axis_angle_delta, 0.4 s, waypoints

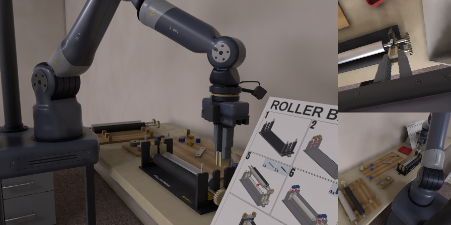R 343 -451 129, 0 1 -100, 0 -100 -1, 16. Base. Camera -94 -979 337, 48 86 -17, 87 -49 0

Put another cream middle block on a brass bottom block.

position: 0.0 -0.1 -0.6; gripper: 0.8
base: 0.0 0.0 0.0
